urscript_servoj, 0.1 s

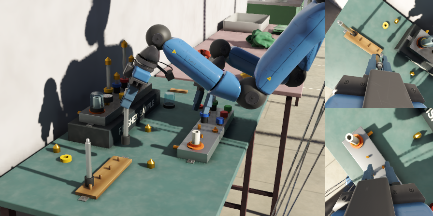R joints -34 12 104 11 -96 -27, 460 89 119, 17 35 -92, 90 -43 0, 36. L joints 14 26 99 -5 -100 9, 627 366 211, 39 18 -90, 41 -91 0, 19. Torso joints 725. Base. Camera 109 1485 655, 31 -88 -35, -94 -35 3
servoj([-0.5867, 0.2022, 1.8144, 0.1992, -1.6708, -0.4797]) # right
rq_move(159) # right
servoj([0.2380, 0.4539, 1.7318, -0.0795, -1.7498, 0.1535]) # left
rq_move(205) # left
set_torso([0.725])
set_base([0.000, 0.000, 0.0000])

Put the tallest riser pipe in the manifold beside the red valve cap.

servoj([-0.4902, 0.1696, 1.8965, 0.1948, -1.6717, -0.4192]) # right
servoj([0.1596, 0.4140, 1.8260, -0.0402, -1.7930, 0.0854]) # left
rq_move(254) # left
set_base([0.000, 0.000, 0.0004])
